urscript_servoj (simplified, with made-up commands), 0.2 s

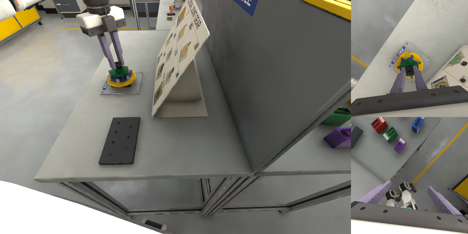R joints 154 69 -114 113 -55 114 -93, 310 -340 230, 0 0 -100, -64 -77 0, 128. L joints 108 39 -105 53 -77 95 -103, 588 373 91, 0 0 -100, 90 -44 0, 26. Torso joints 240. Base. Head 15 49. Camera 145 21 386, 63 17 -76, 27 -96 0
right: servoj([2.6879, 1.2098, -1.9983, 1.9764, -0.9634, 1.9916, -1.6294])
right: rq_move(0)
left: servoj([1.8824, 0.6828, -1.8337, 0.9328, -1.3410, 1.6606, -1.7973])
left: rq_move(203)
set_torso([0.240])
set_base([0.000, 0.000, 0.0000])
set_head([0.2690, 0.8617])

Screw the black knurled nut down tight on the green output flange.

right: servoj([2.6875, 1.2115, -1.9988, 1.9780, -0.9645, 1.9911, -1.6296])
left: servoj([1.8755, 0.6878, -1.8201, 0.9429, -1.3495, 1.6627, -2.2878])
left: rq_move(254)
set_base([0.000, 0.000, 0.0003])
